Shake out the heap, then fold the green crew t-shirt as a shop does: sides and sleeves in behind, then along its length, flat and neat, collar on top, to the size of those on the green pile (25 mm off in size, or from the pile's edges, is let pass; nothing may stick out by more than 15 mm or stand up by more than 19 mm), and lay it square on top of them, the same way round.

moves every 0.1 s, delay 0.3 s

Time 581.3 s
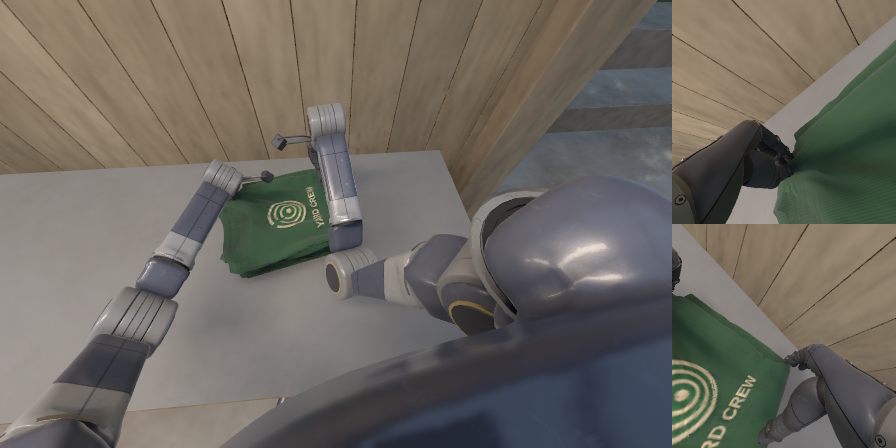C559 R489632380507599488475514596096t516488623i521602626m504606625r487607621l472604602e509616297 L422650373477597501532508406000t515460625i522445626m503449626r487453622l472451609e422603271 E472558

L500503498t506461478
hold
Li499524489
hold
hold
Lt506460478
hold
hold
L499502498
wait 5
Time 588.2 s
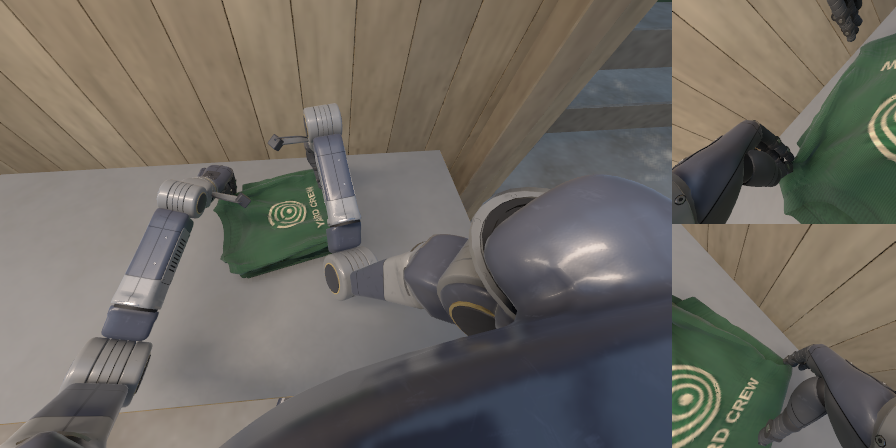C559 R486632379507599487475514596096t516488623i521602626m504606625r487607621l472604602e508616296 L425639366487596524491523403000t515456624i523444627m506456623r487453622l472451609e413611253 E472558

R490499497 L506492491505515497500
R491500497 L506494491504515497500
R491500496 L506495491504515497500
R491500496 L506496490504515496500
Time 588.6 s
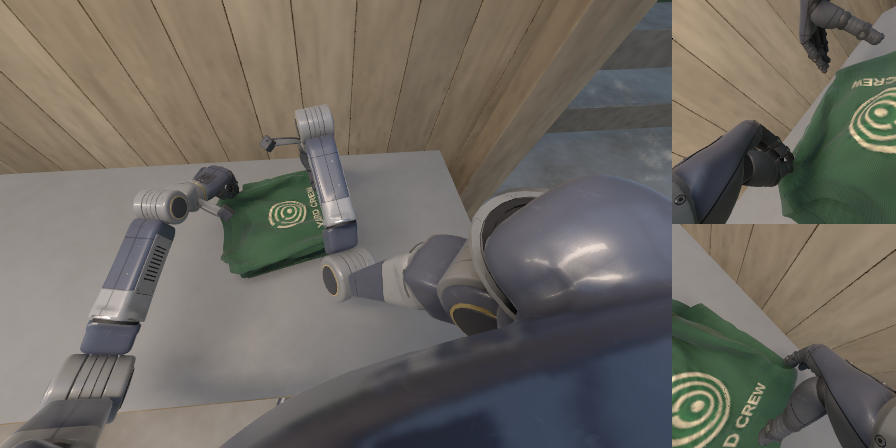C559 R482632378506599487476514596096t516488623i521602626m504606625r487607621l472604602e507615296 L428635363497594533471530409000t515456624i523444627m506456623r487453622l472451609e408611248 E472558

R491500496 L506497490503515495500
R490500496e494497498 L506497491502515494500
R490501496e494497498 L506497491502515494500
R491502497 L507497491502515494500
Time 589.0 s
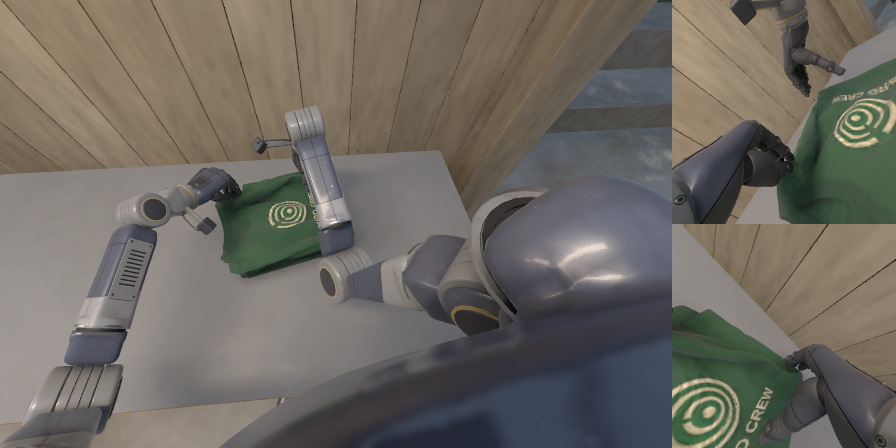C559 R478633377506599487476514596096t516488623i521602626m504606625r487607621l472604602e506615295 L431633359510592538453538420000t515456624i523444627m506456623r487453622l472451609e406610244 E472558

R491502497 L507498491502515494500
R491501496 L507498490502515495500
R492501496 L507498490502515495500
R492501496 L507498491502515494500
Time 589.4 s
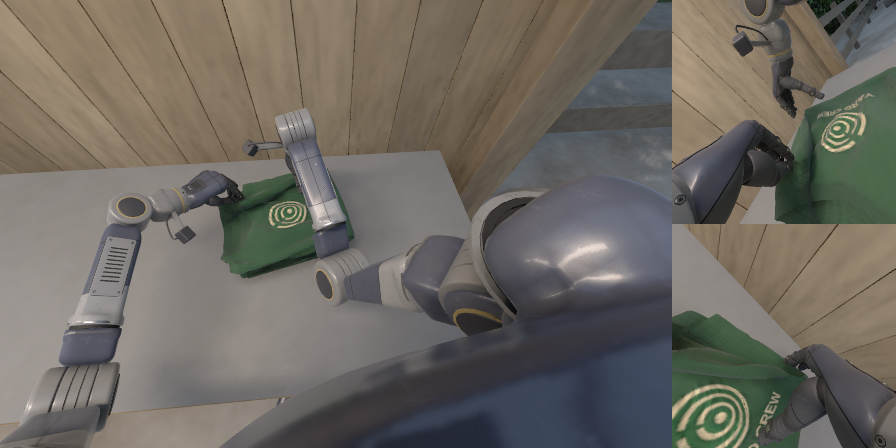C559 R473633376506599487476514596096t516488623i521602626m504606625r487607621l472604602e505614294 L434632355526589537440545434000t515456624i523444627m506456623r487453622l472451609e406610245 E472558

R492502496 L507498491502513495500
R493501497 L506499492502511496500
R495501497 L504500494501509496500
R497500498 L503500496500506497500
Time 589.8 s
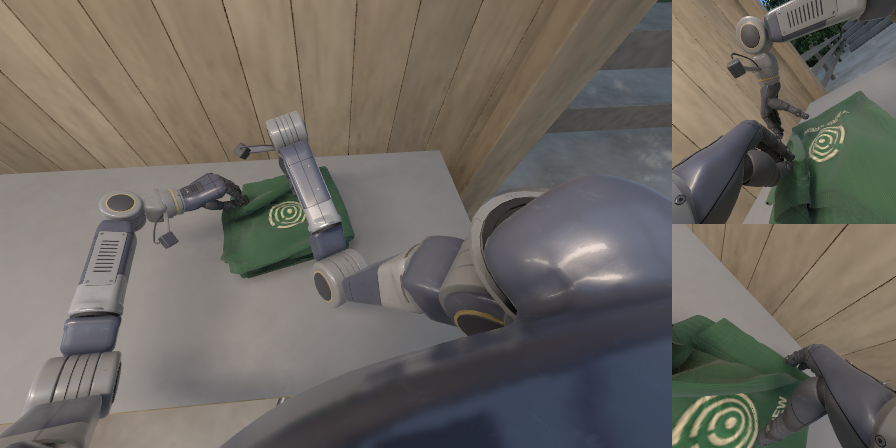C559 R469634374506599487476514596096t516488623i521602626m504606625r487607621l472604602e504614293 L437631351542585532431553450000t515456624i523444627m506456623r487453622l472451609e406608249 E472558

L502499497500503499500
hold
L501499499
hold
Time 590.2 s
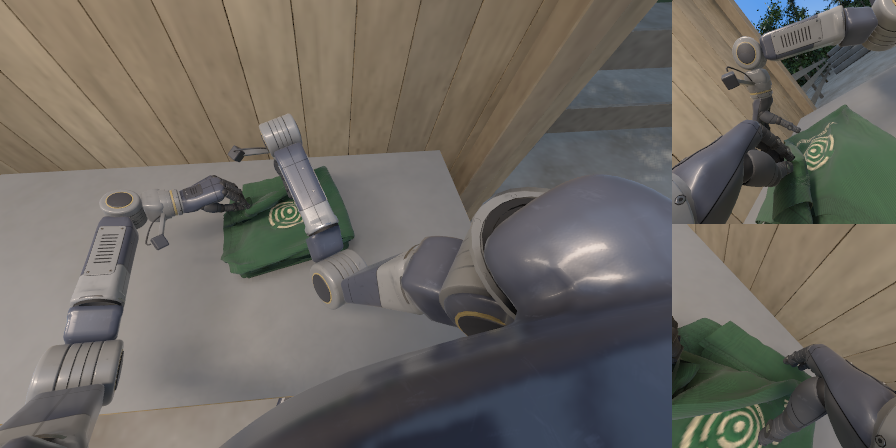C559 R466635374506599487476514596096t516488623i521602626m504606625r487607621l472604602e503614293 L439631349551582527428558461000t516456624i523444627m506456623r487453622l472451609e406606253 E472558

R501500499
hold
L502500499e497497501
R501500499
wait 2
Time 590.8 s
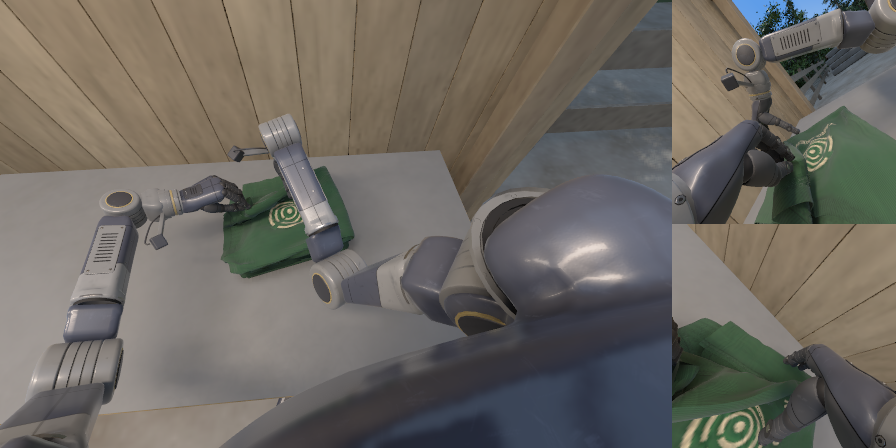C559 R466635374506599487476514596096t516488623i521602626m504606625r487607621l472604602e503614293 L439631348551582527428558462000t516456624i523444627m506456623r487453622l472451609e406606253 E472558

hold
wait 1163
R499502499
R496505498
R492508497
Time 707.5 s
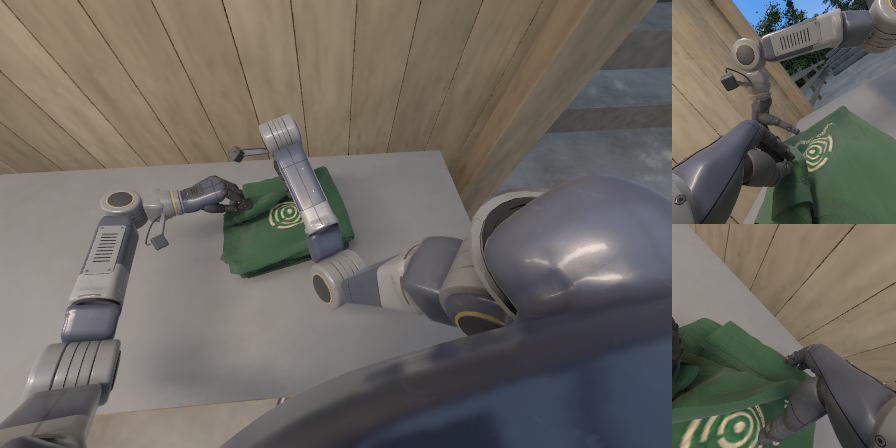C559 R466635373506599487476514596096t516488623i521602626m504606625r487607621l472604602e503614293 L440631348551582527428558462000t516456624i523444627m506456623r487453622l472451609e406606253 E472558

R490510496500499500500
R491512496
R493513496
R495514496
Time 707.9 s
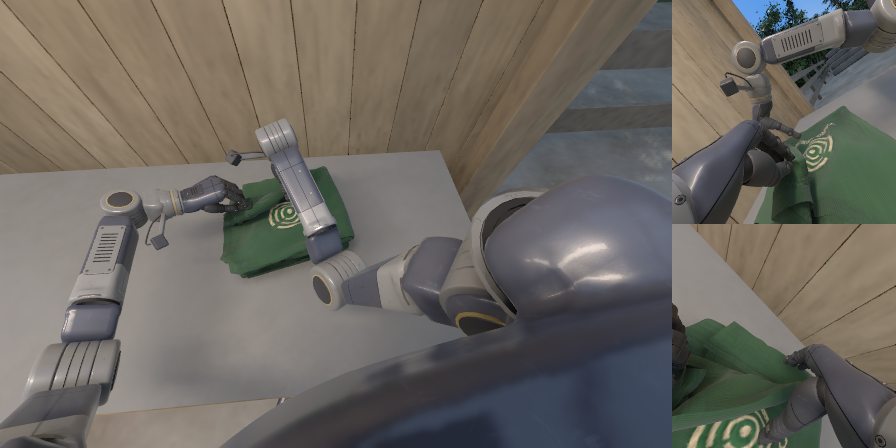C559 R464638373506599487476514596096t516488623i521602626m504606625r487607621l472604602e503614292 L440631348551582527428558462000t516456624i523444627m506456623r487453622l472451609e406606253 E472558

R496514497
R497512498
R498508498
hold
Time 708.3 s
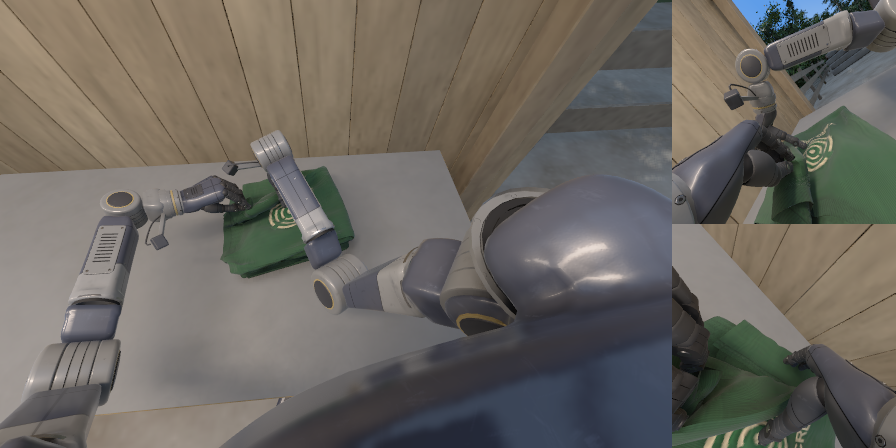C559 R460644371507599487475514596096t516488623i521602626m504606625r487607621l472604602e504615291 L440631348551582527428558462000t516456624i523444627m506456623r487453622l472451609e406606253 E472558

hold
hold
hold
hold
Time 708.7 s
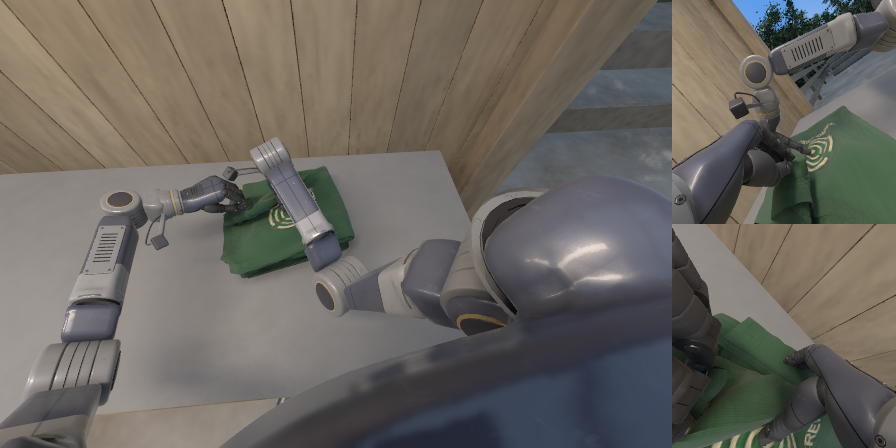C559 R459647371507599487475514596096t516488623i521602626m504606625r487607621l472604602e505616290 L440631348551582527428558462000t516456624i523444627m506456623r487453622l472451609e406606253 E472558

R501499500
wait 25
R501500499
hold
R501500499
hold
R501501499
hold
R501500498
R502500496
R503500494
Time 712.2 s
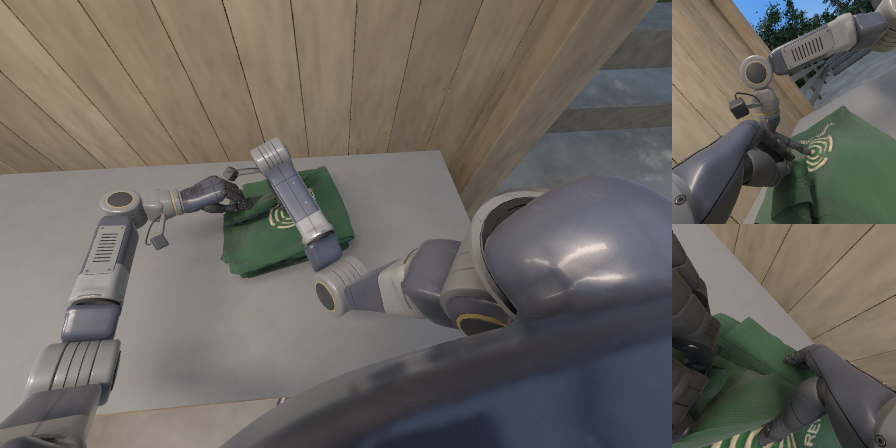C559 R459648371507599487475514596096t516488623i521602626m504606625r487607621l472604602e505616290 L440631348551582527428558462000t516456624i523444627m506456623r487453622l472451609e406606253 E472558

R503500493
R502499493
R503500493
R503501493
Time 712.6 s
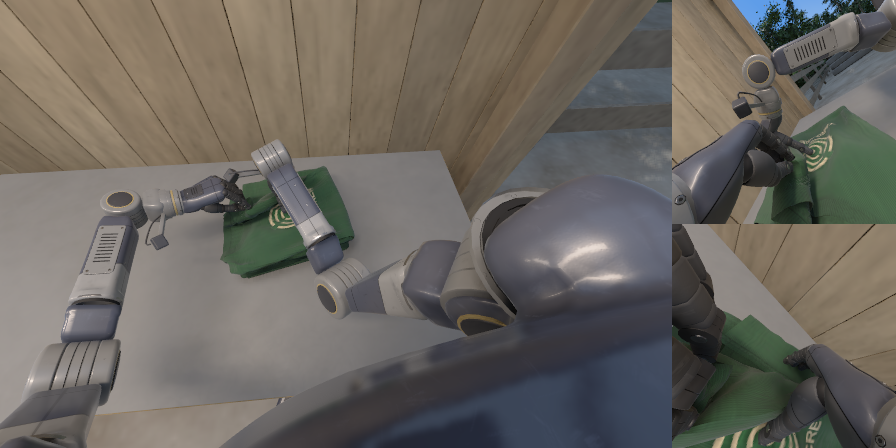C559 R460648370507599487475514596096t516488623i521602626m504606625r487607621l472604602e506617289 L440631348551582527428558462000t516456624i523444627m506456623r487453622l472451609e406606253 E472558

R503500494
R502500495
R501501496
hold
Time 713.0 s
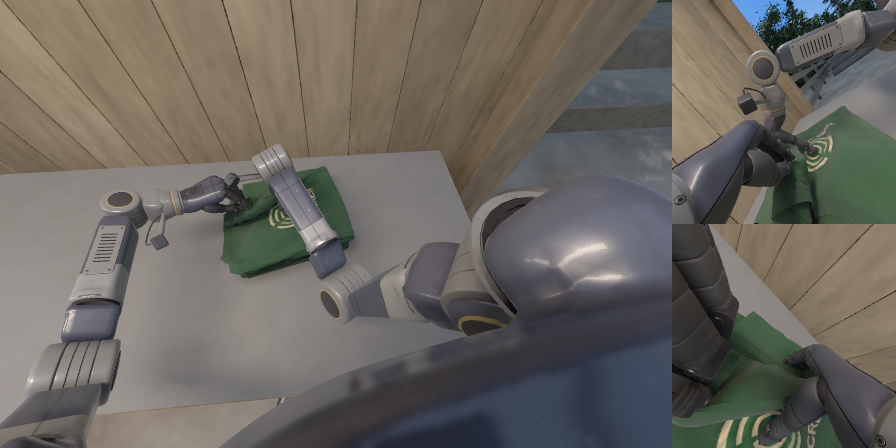C559 R461648367506599488475514596096t516488623i521602626m504606625r487607621l472604602e507618287 L440631348551582527428558462000t516456624i523444627m506456623r487453622l472451609e406606253 E472558

Rm499500501
Ri500505498
Ri500506498
Ri500507498m500499500
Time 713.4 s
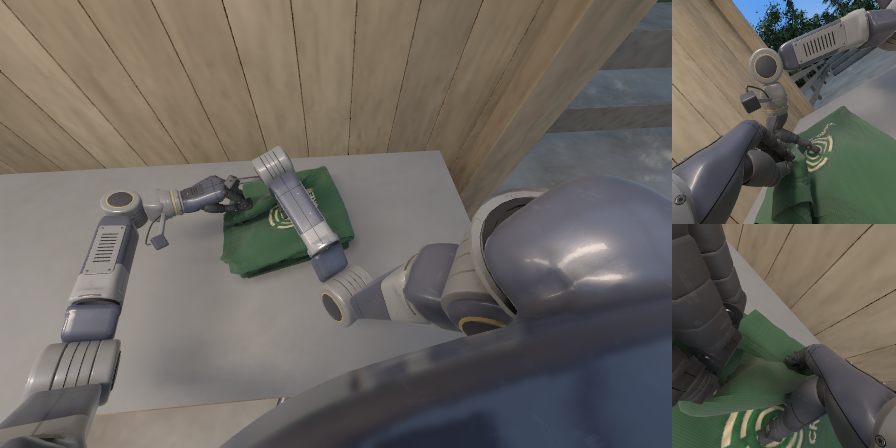C559 R461648366507599488475514596096t516488623i521602625m504607625r487607621l472604602e508619286 L440631348551582527428558462000t516456624i523444627m506456623r487453622l472451609e406606253 E472558

Ri500504499
Ri501500500
Ri500498501
R502496500m500499500
R504490501500500499500
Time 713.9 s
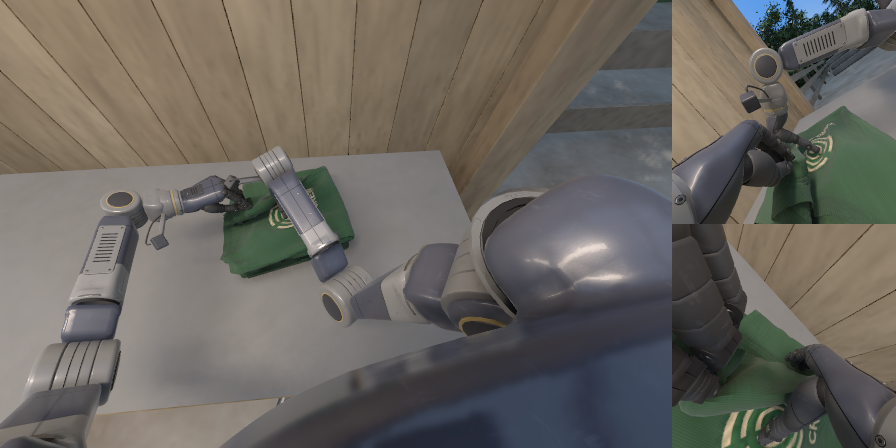C559 R461648366507599488475514596096t516488623i521607624m504607625r487607621l472604602e508619286 L440631348551582527428558462000t516456624i523444627m506456623r487453622l472451609e406606253 E472558

R506484504
R508481506
R511480509
R514481511
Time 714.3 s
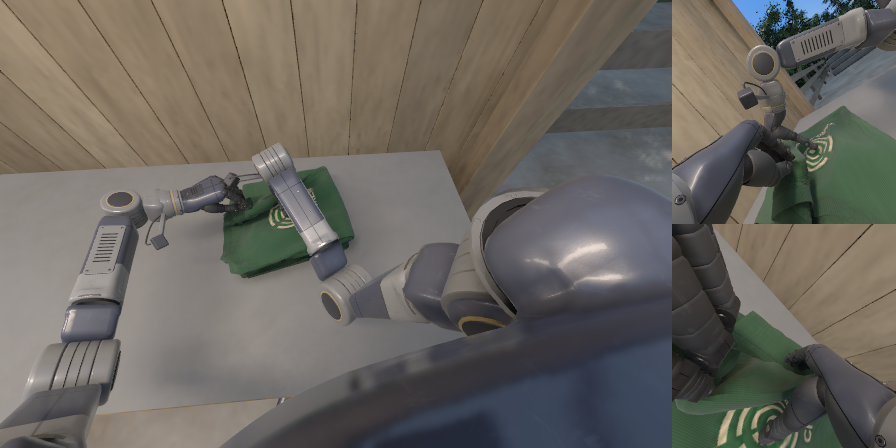C559 R462646366507599488475514596096t516488623i521605624m504606625r487607621l472604602e507618287 L440631348551582527428558462000t516456624i523444627m506456623r487453622l472451609e406606253 E472558

R514485511
R512489510
R508494506
hold
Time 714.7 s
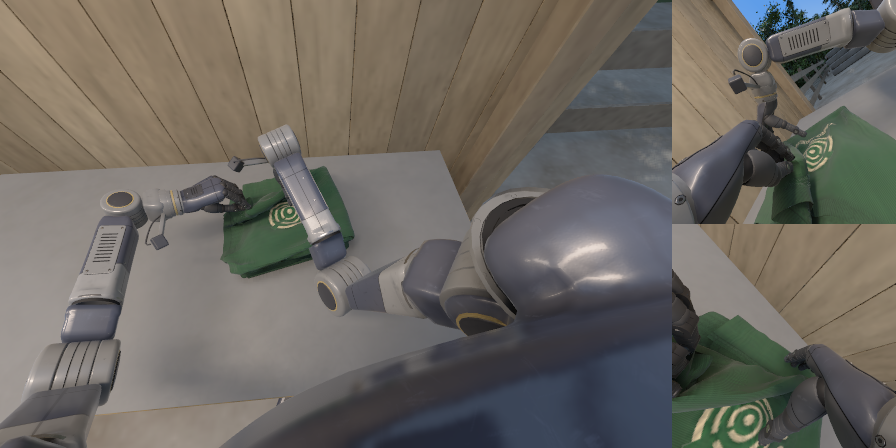C559 R467638371507599488475514596096t516488623i521605624m504606625r487607621l472604602e505616290 L440631348551582527428558462000t516456624i523444627m506456623r487453622l472451609e406606253 E472558

hold
hold
hold
hold
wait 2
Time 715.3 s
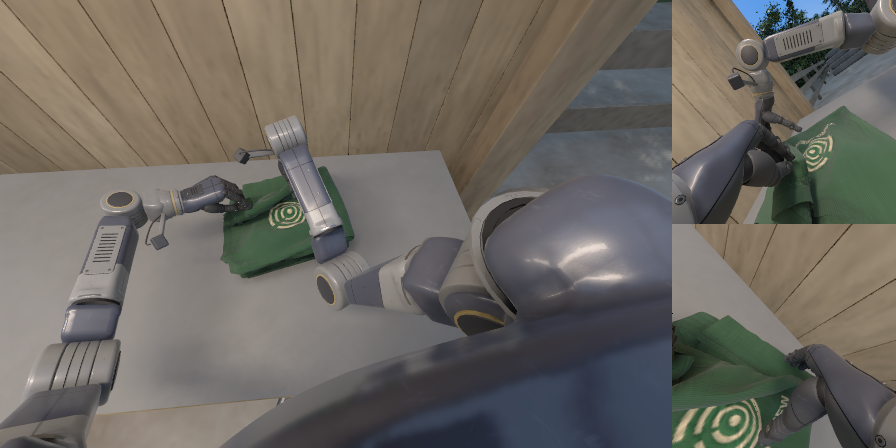C559 R469636373507599488475514596096t516488623i521606624m504606625r487607621l472604602e505615293 L440631348551582527428558462000t516456624i523444627m506456623r487453622l472451609e406606253 E472558

R495502497499498500500
R490506496499496500500
R486510495500494500500
R485513494501492500500
R486516494500493501500
R488518494500496501500
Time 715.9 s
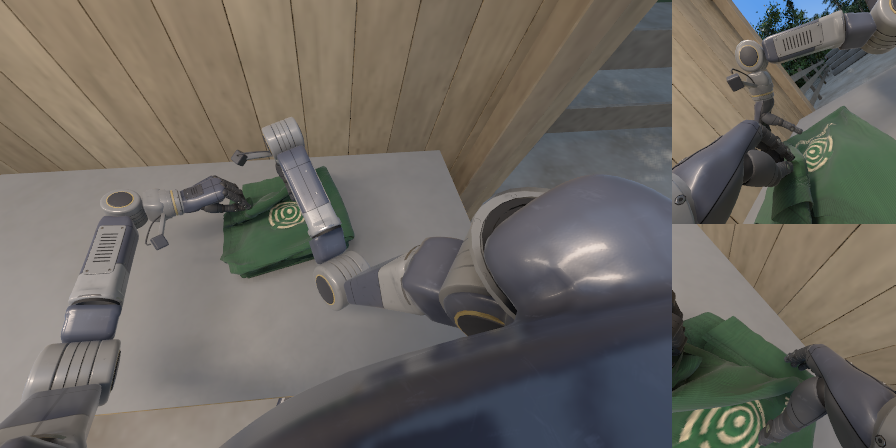C559 R467637372508599487472515595096t516488623i521606624m504606625r487607621l472604602e505615292 L440631348551582527428558462000t516456624i523444627m506456623r487453622l472451609e406606253 E472558

R492517495500498500500
R495514496
R498507497
hold
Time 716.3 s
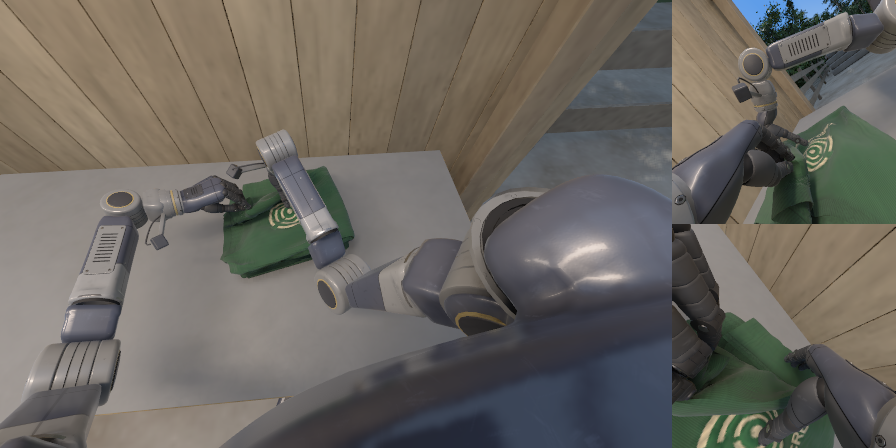C559 R460644370509599488463515592096t516488623i521606624m504606625r487607621l472604602e506616291 L440631348551582527428558462000t516456624i523444627m506456623r487453622l472451609e406606253 E472558

hold
Rm501500500
hold
hold
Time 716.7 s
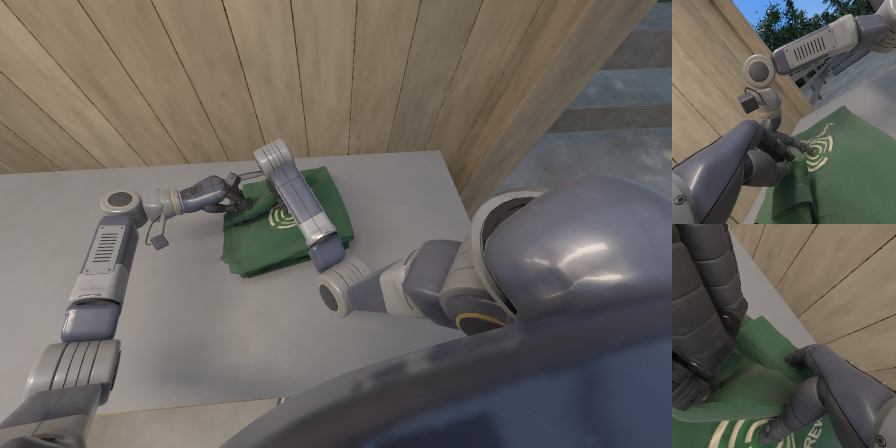C559 R459648369509599488463515592096t516488623i521606624m504606625r487607621l472604602e506617290 L440631348551582527428558462000t516456624i523444627m506456623r487453622l472451609e406606253 E472558

R501500500
R500501500
R500502499m500501500
R501503499m500501500
R501502499
hold
R501502498
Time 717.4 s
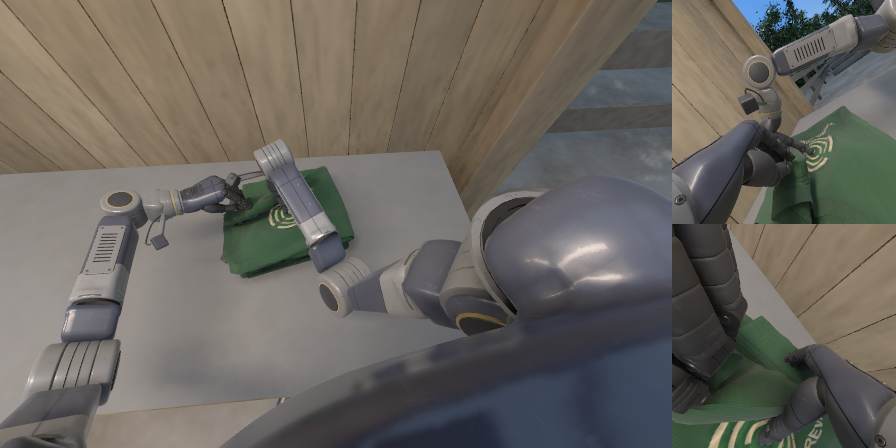C559 R459648369509599488463515592096t516488623i521605624m504606625r487607621l472604602e506617290 L440631348551582527428558462000t516456624i523444627m506456623r487453622l472451609e406606253 E472558

R502502496
R503502494i500501500
R503502493
R503502492
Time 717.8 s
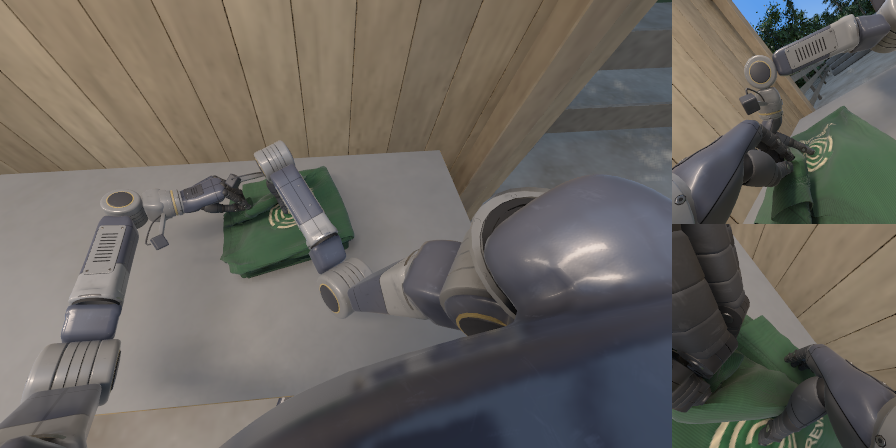C559 R459649369509599489463514592096t516488623i521606624m504606625r487607621l472604602e507617290 L439631349551582527428558462000t516456624i523444627m506456623r487453622l472451609e406606253 E472558

R503503491m501497501
R503503491m501496501
R504503491m501495502
R504503491m501493502
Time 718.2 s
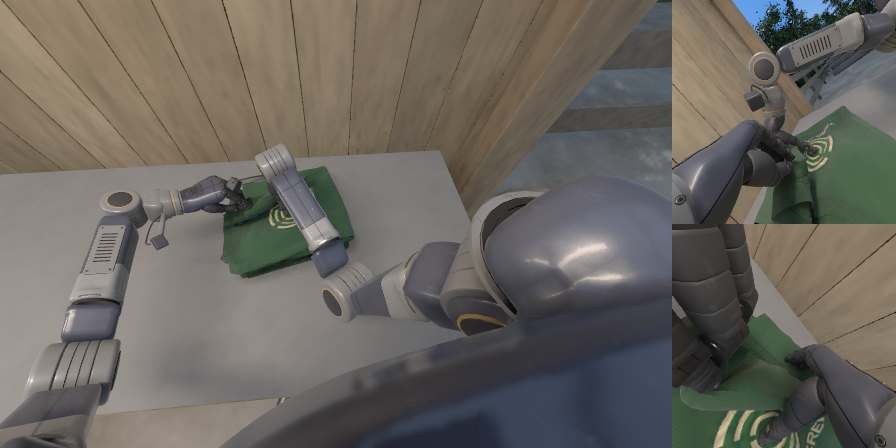C559 R460649367509599489463513592096t516488623i521606624m504610624r487607621l472604602e508618288 L440631348551582527428558462000t516456624i523444627m506456623r487453622l472451609e406606253 E472558

R503503492i501501500m501492502
R503504493m500491502
R503504494m500490502
Rm500490502
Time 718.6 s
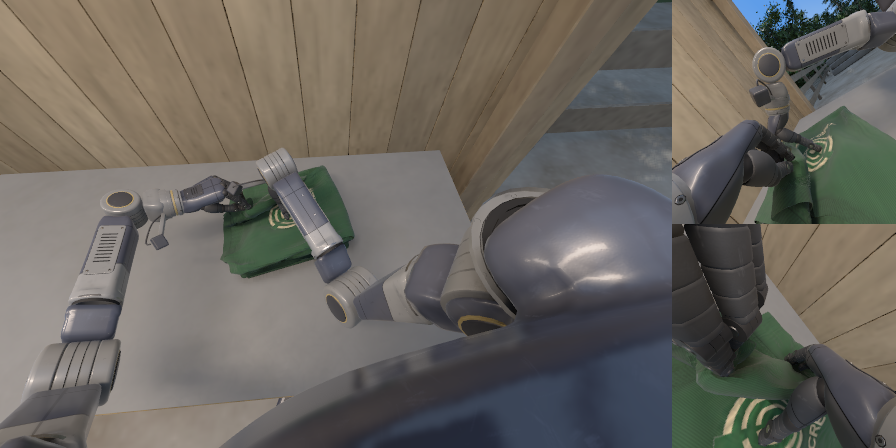C559 R460649364508599489463513592096t515488623i521606624m504611625r487607621l472604602e510620286 L440631348551582527428558462000t516456624i523444627m506456623r487453622l472451609e406606253 E472558

Rm500489502
hold
Ri500499501m500489502
hold
hold
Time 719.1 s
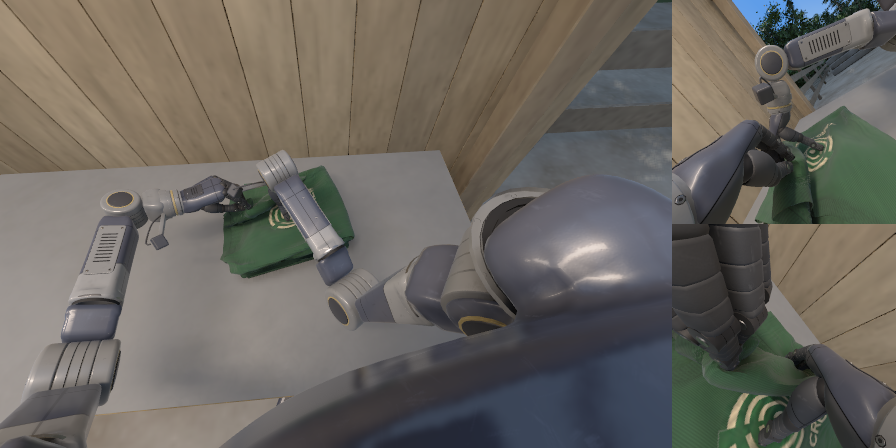C559 R461649363508599490463513592096t515488623i522607624m504608625r487607621l472604602e510620285 L440631348551582527428558462000t516456624i523444627m506456623r487453622l472451609e406606253 E472558

hold
Ri500501500m500491501
hold
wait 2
Rm501493501
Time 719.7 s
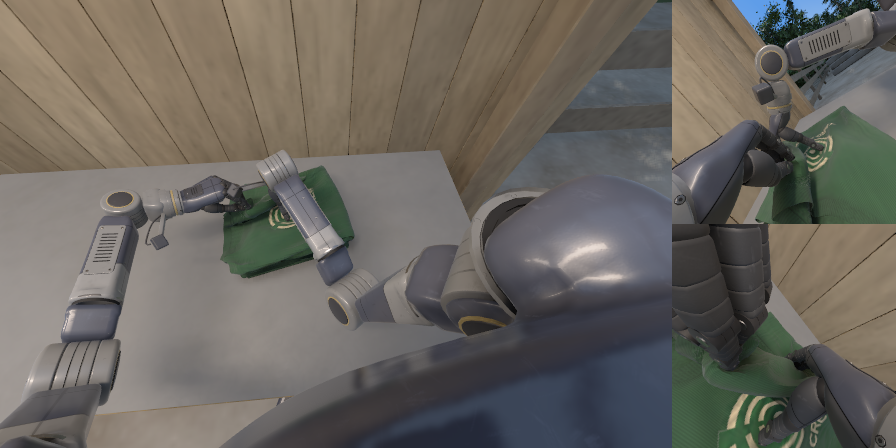C559 R461649363508599490462513592096t516488623i521605624m504605625r487607621l472604602e510620285 L440631348551582527428558462000t516456624i523444627m506456623r487453622l472451609e406606253 E472558

R502503497i499501500
R502500497m500494502
R502496498
R503490500m500496501
R503484503498499500500i501501500m500498500
R506482508m500503499
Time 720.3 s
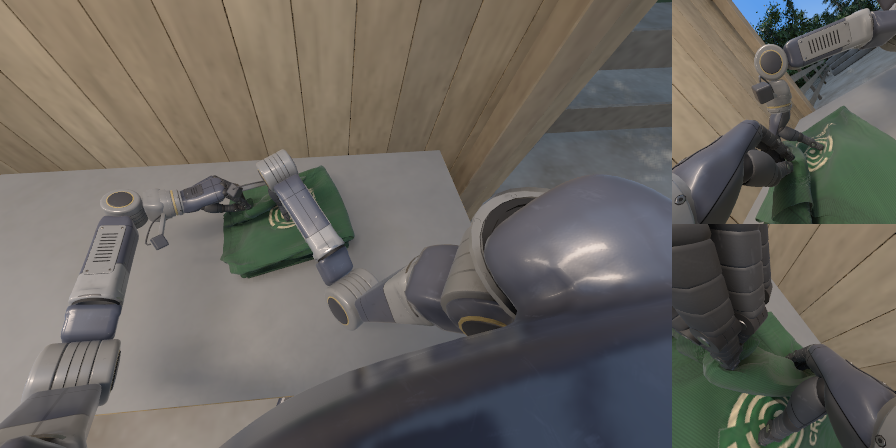C559 R461648363509599489463513592096t516488623i520605624m504603626r487607621l472604602e510620285 L440631348551582527428558462000t516456624i523444627m506456623r487453622l472451609e406606253 E472558

R510484512499501500500m500506499
R512487512500504500500m500506499
R513489512500506500500
R515491512500507500500
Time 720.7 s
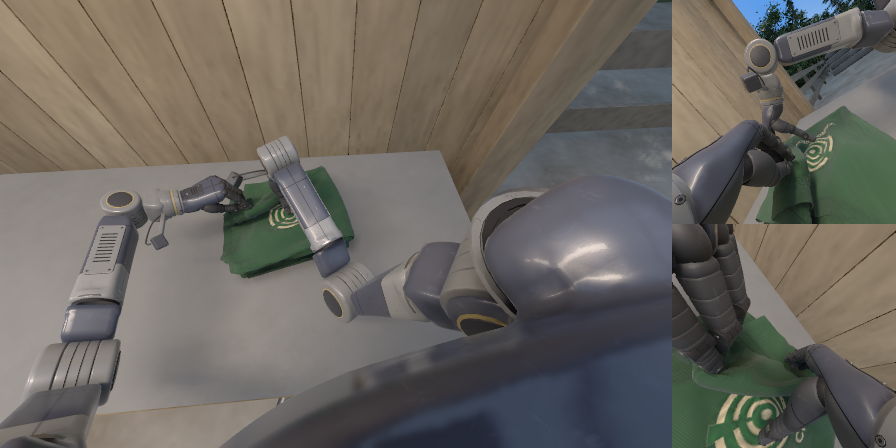C559 R463642365509599487462515591096t516488623i521606624m504602626r487607621l472604602e508618288 L440631348551582527428558462000t516456624i523444627m506456623r487453622l472451609e406606253 E472558

R515493512500507500500
R513496510500506500500
R510498506500504500500
R506499503
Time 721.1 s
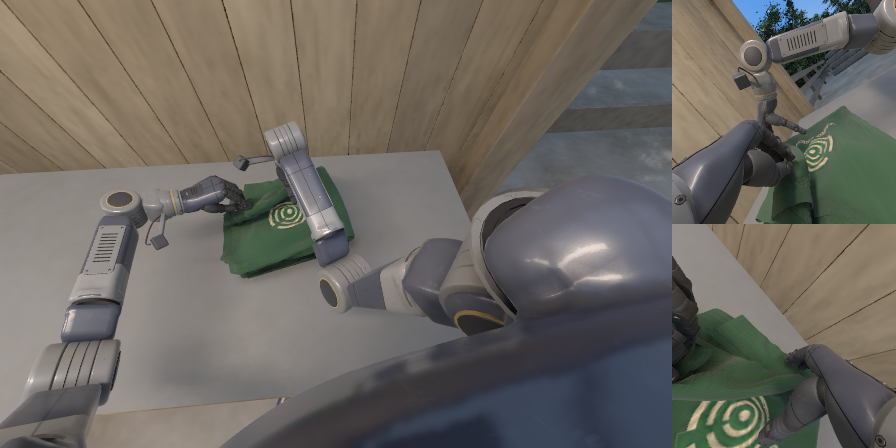C559 R468638371508599486470516594096t516488623i521606624m504606625r487607621l472604602e506616292 L440631348551582527428558462000t516456624i523444627m506456623r487453622l472451609e406606253 E472558

hold
R501499499
hold
hold
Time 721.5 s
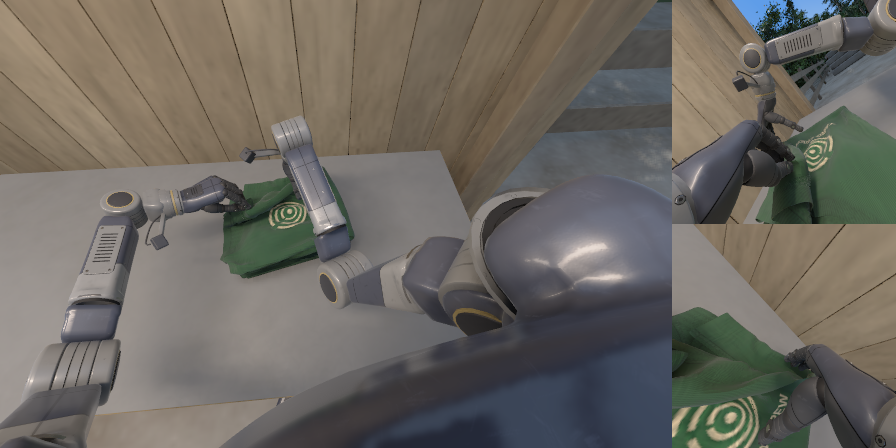C559 R472637374507599485475516596096t516488623i521606624m504606625r487607621l472604602e506616293 L440631348551582527428558462000t516456624i523444627m506456623r487453622l472451609e406606252 E472558

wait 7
R504502503500499499500
R507504508499497499500
R510507510498495499500
R511511510498494499500
R511514507499495500500
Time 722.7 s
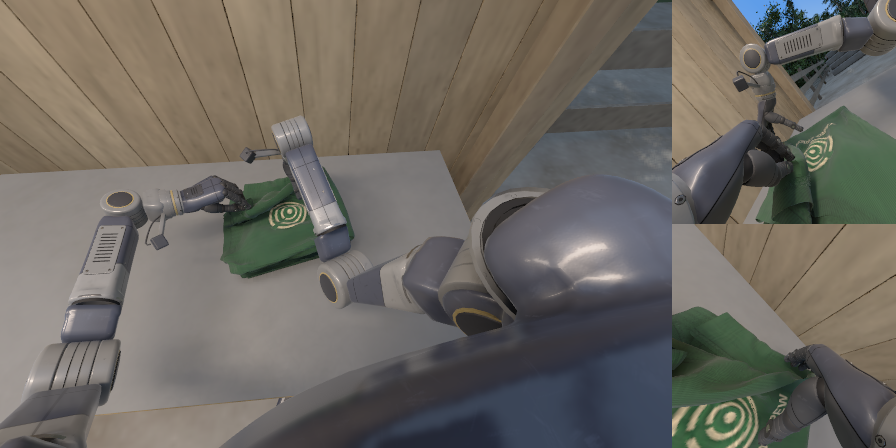C559 R472638374508599486474516595096t516488623i521606624m504606625r487607621l472604602e507616294 L440631348551582527428558462000t516456624i523444627m506456623r487453622l472451609e406606253 E472558

R510514502500497500500
R508513499
R505511499
R503507499
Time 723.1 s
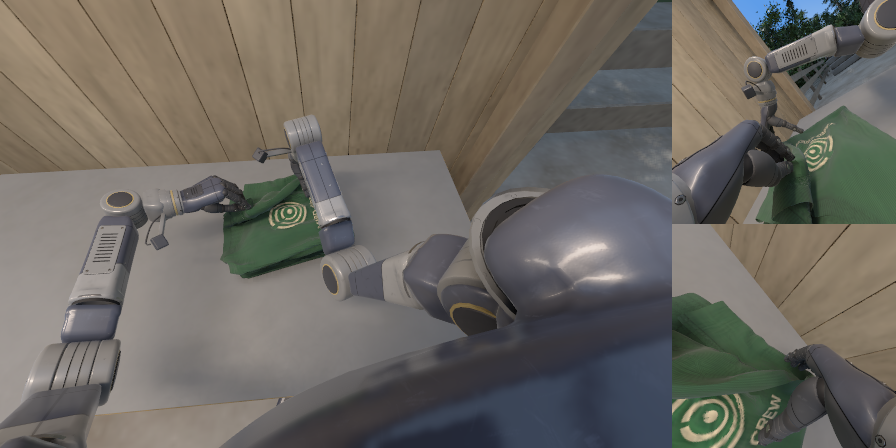C559 R476642378510598483467519593096t516488623i521606624m504606625r487607621l472604602e508615296 L440631348551582527428558462000t516456624i523444627m506456623r487453622l472451609e406606252 E472558

hold
hold
hold
hold
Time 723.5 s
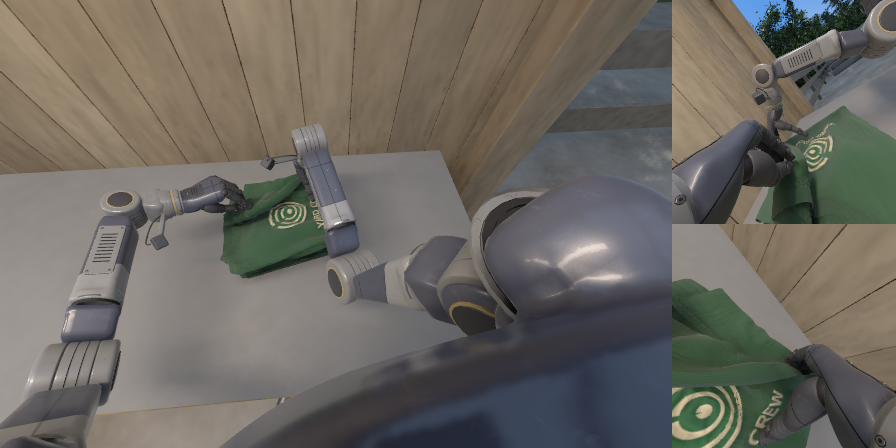C559 R479647379510598484466519592096t516488623i521606624m504606625r487607621l472604602e510617295 L440631348551582527428558462000t516456624i523444627m506456623r487453622l472451609e406606253 E472558

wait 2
R500500499
R500501499
hold
R501501499
R501501498
R502501496
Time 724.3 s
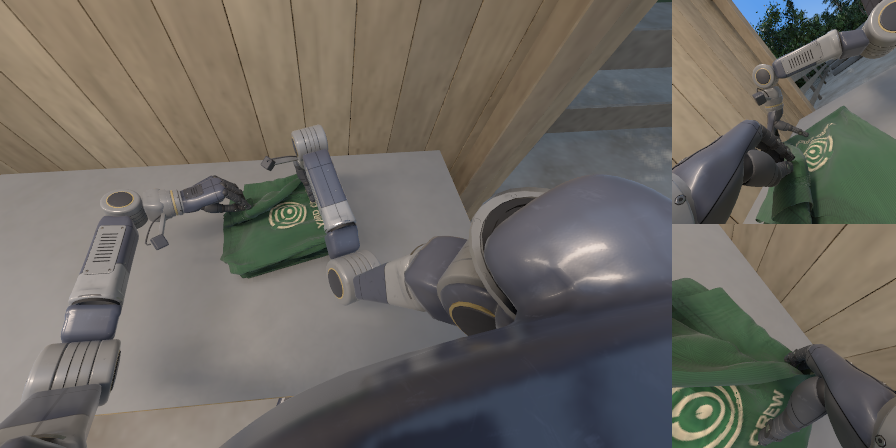C559 R479648379510598484466519592096t516488623i521606624m504606625r487607621l472604602e510617295 L440631348551582527428558462000t516456624i523444627m506456623r487453622l472451609e406606253 E472558

R502501494
R503501493
R503501493i499500500
R503501492m500497501
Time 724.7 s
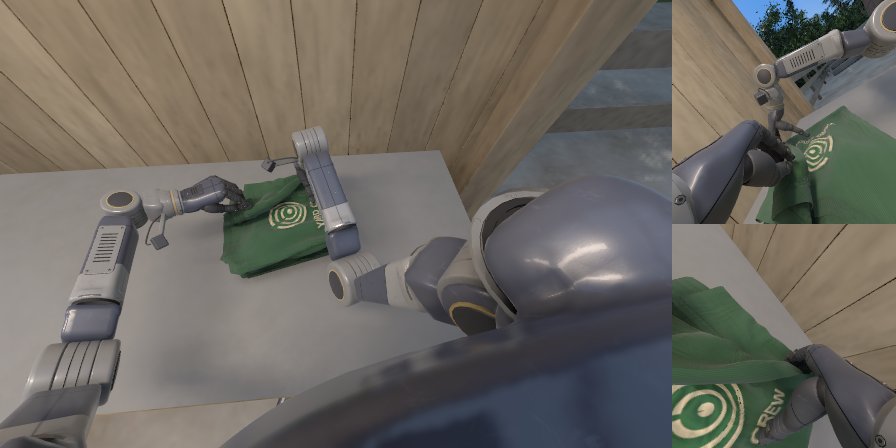C559 R479648378510598484466518592096t516488623i521606624m504608625r487607621l472604602e511618294 L440631348551582527428558462000t516456624i523444627m506456623r487453622l472451609e406606253 E472558

R503501492
R503502493m500496501
R503502494m500495501
R502502495
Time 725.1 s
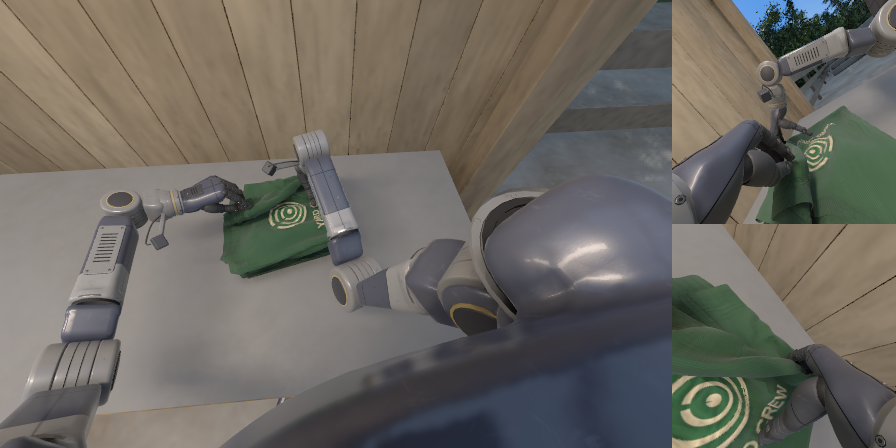C559 R480648375510598485466518592096t516488623i520607624m504609625r487607621l472604602e512619292 L440631348551582527428558462000t516456624i523444627m506456623r487453622l472451609e406606253 E472558

R502502496i501499501m500494501
hold
Rm501494501
Rm501494501
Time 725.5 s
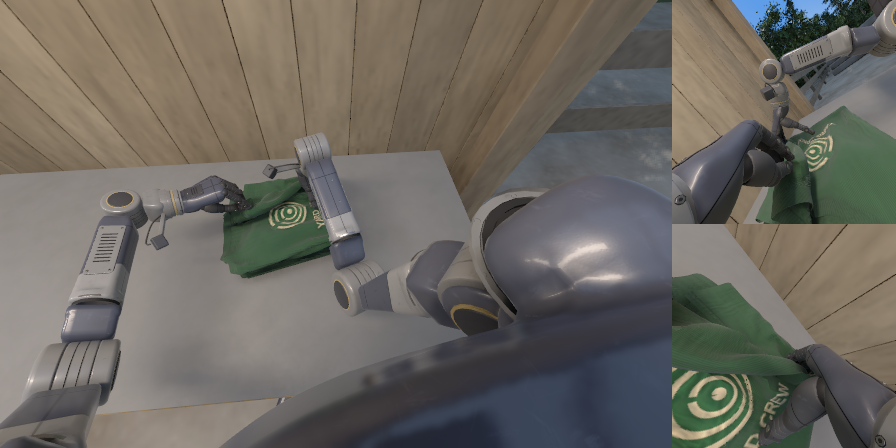C559 R480648374510598485466518593096t515488623i520607624m504609625r487607621l472604602e513620291 L440631348551582527428558462000t516456624i523444627m506456623r487453622l472451609e406606253 E472558

Rm501494501
Ri500499500m500494501
hold
Rm500494502
R501497499498499500500
R502492499i500499501
R502486501498500500500
R503480504i500500501m500501500
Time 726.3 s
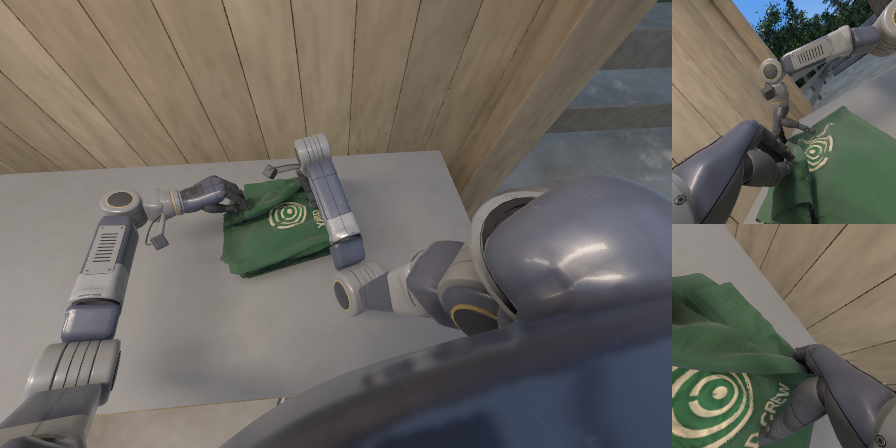C559 R480648373510598485466518592096t515488623i521605624m504606625r487607621l472604602e513620290 L440631348551582527428558462000t516456624i523444627m506456623r487453622l472451609e406606253 E472558

R505478507500501500500m500504499 L501499499
R508480509501503500500i500501500m500505499
R511482510502505500500
R514484509503506501500
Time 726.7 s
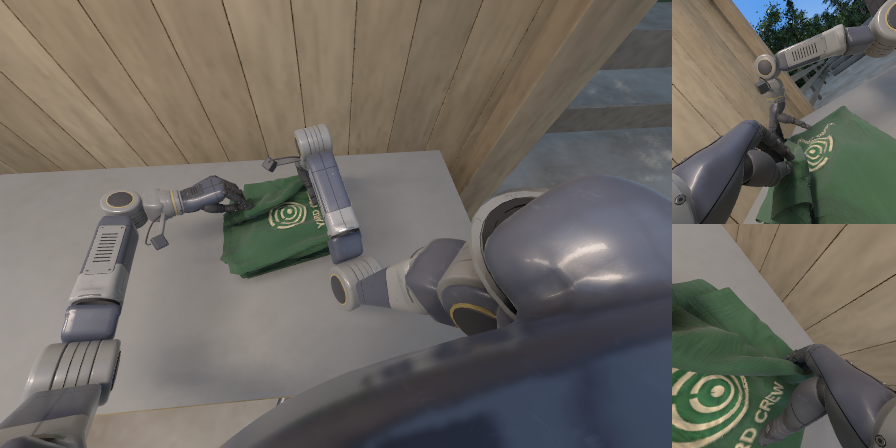C559 R481643374510598483466520592096t516488623i521605625m504601627r487607621l472604602e511618293 L440631348551582527428558462000t516456624i523444627m506456623r487453622l472451609e406606253 E472558

R513488508503505501500
R511492505502503501500
R506496502501502500500
hold
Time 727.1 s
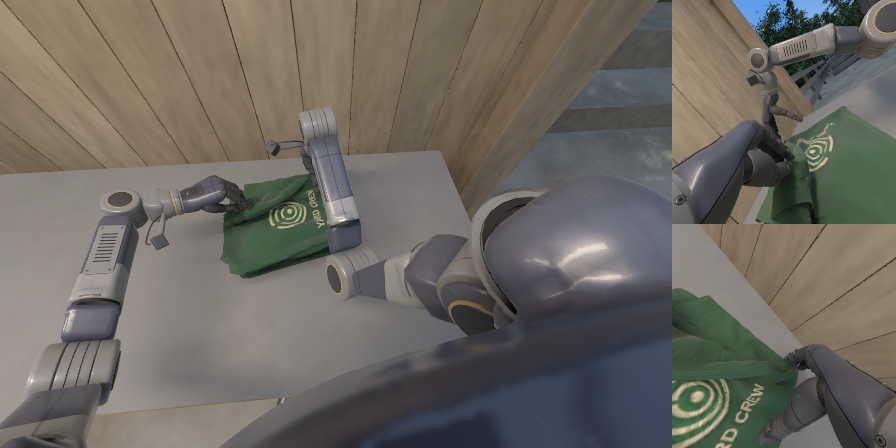C559 R485635378508598485472517594096t516488623i521606624m504606626r487607621l472604602e510616297 L440631348551582527428558462000t516456624i523444627m506456623r487453622l472451609e406606252 E472558

hold
R501499499
hold
hold
